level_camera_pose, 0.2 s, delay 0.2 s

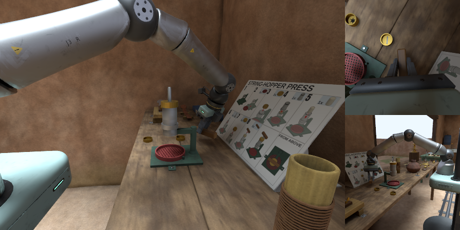R 127 233 652, -27 91 32, 77 0 64, 23. Base. Camera 1052, 0 25 97, 100 1 0
R532558413473591532577500564023 B500500500

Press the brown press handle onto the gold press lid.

R525537405479591536587500550001
